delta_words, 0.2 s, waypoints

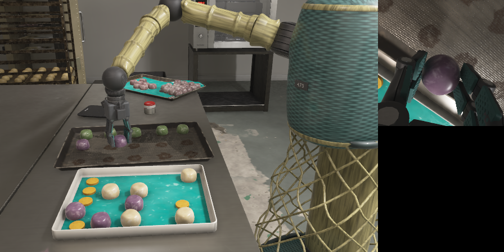R -259 515 1176, 0 100 0, 86 0 51, 52. Base. Camera 614, 0 37 93, 100 -1 0

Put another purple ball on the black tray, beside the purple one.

R left 25 down 3 away 50 tipaway 0 close 3 B500500500
